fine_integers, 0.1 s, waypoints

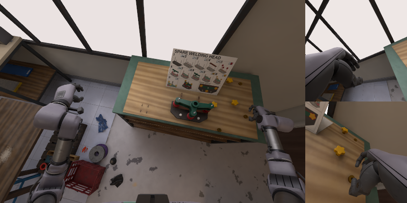R 422 -685 74, 0 1 -100, 91 -42 -1, 21, tips 16 22 108, 23 71 110, 5 44 74, -11 40 65, -27 37 59. L 469 380 312, 34 7 -94, -92 -19 -34, 27, tips 15 -26 125, 22 -68 126, 5 -67 125, -11 -40 66, -27 -38 59. Base. Head 0 69. Camera 216 0 853, 36 0 -93, 0 -100 0
42244,-68494,7402,-26412,-16861,-19,2059,1573,2173,10818,2310,7109,10962,500,4354,7392,-1128,3970,6533,-2701,3736,5860,46901,37982,31212,-22083,18050,-3189,2679,1468,-2571,12464,2231,-6769,12566,500,-6730,12513,-1131,-4016,6617,-2707,-3769,5918,0,0,0,24,11982

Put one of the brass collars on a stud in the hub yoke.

42086,-70914,3778,-26552,-16735,42,2265,1572,2019,10864,2322,7231,11037,500,4360,7464,-1129,3993,6515,-2714,3781,5924,46970,37902,31241,-22086,18054,-3192,2737,1476,-2572,12465,2202,-6766,12567,500,-6736,12510,-1135,-4015,6627,-2734,-3763,5927,2,-60,-3,67,11968
